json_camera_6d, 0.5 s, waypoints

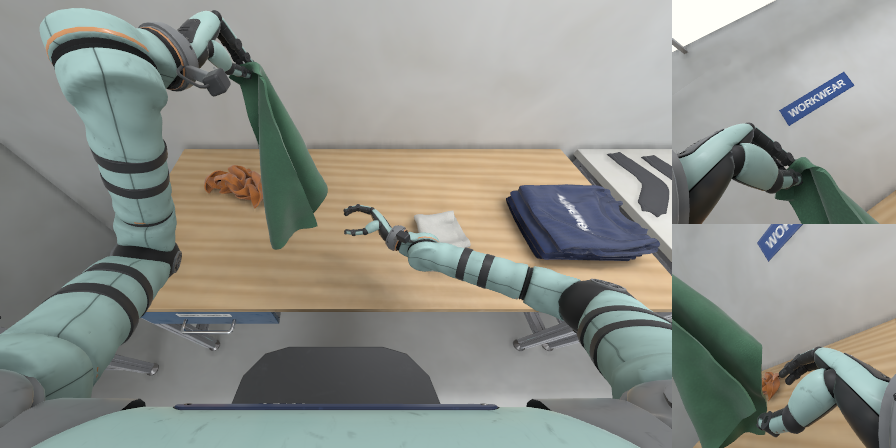R 32 -7 645, -99 8 14, 1 -83 56, 50, tips 13 8 105, 18 71 105, 4 70 105. L -145 -252 388, 33 -6 94, 2 100 6, 1, tips 14 -28 106, 20 -42 105, 2 -41 106. Base. Head 0 53. Camera 1529, 0 -60 -80
{"right": {"position": [0.032, -0.007, 0.645], "rotation": [-0.160, -0.557, -0.815, 0.009, -0.826, 0.563], "gripper": 0.050, "thumb": [0.013, 0.008, 0.105], "index": [0.018, 0.071, 0.105], "middle": [0.004, 0.070, 0.105]}, "left": {"position": [-0.145, -0.252, 0.388], "rotation": [0.945, 0.003, -0.326, 0.018, 0.998, 0.061], "gripper": 0.001, "thumb": [0.014, -0.028, 0.106], "index": [0.020, -0.042, 0.105], "middle": [0.002, -0.041, 0.106]}, "base": [0.000, 0.000, 0.000], "head": [0.000, 0.920]}

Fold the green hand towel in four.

{"right": {"position": [0.018, -0.009, 0.652], "rotation": [-0.090, -0.595, -0.799, -0.001, -0.802, 0.598], "gripper": 0.050, "thumb": [0.013, 0.007, 0.105], "index": [0.018, 0.071, 0.105], "middle": [0.003, 0.071, 0.106]}, "left": {"position": [-0.144, -0.252, 0.388], "rotation": [0.944, 0.001, -0.331, 0.019, 0.998, 0.058], "gripper": 0.000, "thumb": [0.014, -0.047, 0.099], "index": [0.016, -0.030, 0.101], "middle": [0.004, -0.034, 0.102]}, "base": [0.000, -0.001, 0.000], "head": [-0.004, 0.921]}
